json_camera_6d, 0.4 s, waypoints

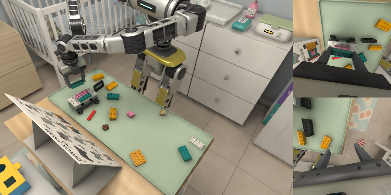R -357 -210 1136, -5 70 71, -96 -22 15, 76. L -336 -72 961, -5 70 71, 76 -44 48, 63. Base. Camera 787, 4 -70 -71
{"right": {"position": [-0.357, -0.210, 1.136], "rotation": [-0.261, 0.678, -0.687, -0.964, -0.217, 0.152], "gripper": 0.076}, "left": {"position": [-0.336, -0.072, 0.961], "rotation": [-0.646, -0.563, 0.516, 0.762, -0.435, 0.479], "gripper": 0.063}, "base": [0.000, 0.000, 0.000]}

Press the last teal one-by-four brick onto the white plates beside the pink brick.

{"right": {"position": [-0.356, -0.210, 1.136], "rotation": [-0.271, 0.674, -0.687, -0.962, -0.221, 0.162], "gripper": 0.076}, "left": {"position": [-0.340, -0.062, 0.978], "rotation": [-0.719, -0.516, 0.466, 0.694, -0.490, 0.528], "gripper": 0.053}, "base": [0.000, 0.000, 0.000]}
